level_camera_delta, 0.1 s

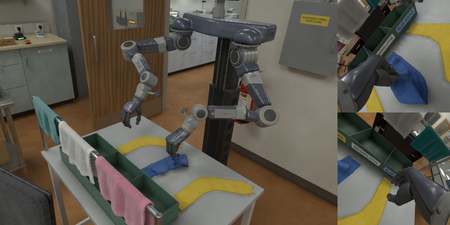R -155 640 1088, 0 100 0, -73 0 -68, 33, tips 15 23 124, 21 70 125, 4 71 125, -13 71 122, -28 73 109. L 47 719 967, 0 100 0, 93 0 37, 0, tips 14 -41 125, 22 -48 125, 3 -51 127, -13 -47 122, -28 -49 109. Base. Camera 794, 2 46 89, 100 -4 0

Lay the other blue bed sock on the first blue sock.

R500500500500500500501t500500500i500500500m500500500r500500500l500500500 L484515500499494501501t503477490i498512495m502510495r500500500l500499500 B500500500
